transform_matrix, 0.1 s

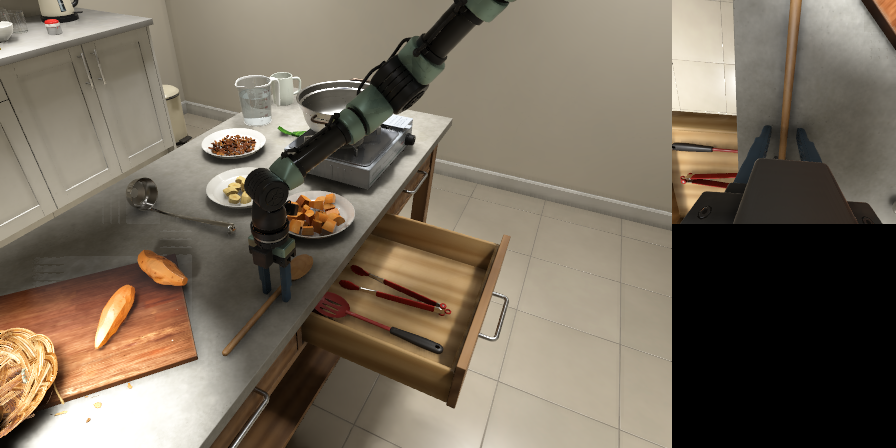R 290 -320 164, 0 0 -100, -1 -100 0, 36. Camera 809 82 813, -71 -37 -60, -46 89 0
matrix: 1.000 -0.011 0.002 0.290 -0.011 -1.000 -0.002 -0.320 0.002 0.002 -1.000 0.164; gripper: 0.036

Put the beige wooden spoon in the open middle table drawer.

matrix: 1.000 -0.010 0.003 0.290 -0.010 -1.000 -0.004 -0.320 0.003 0.004 -1.000 0.164; gripper: 0.000
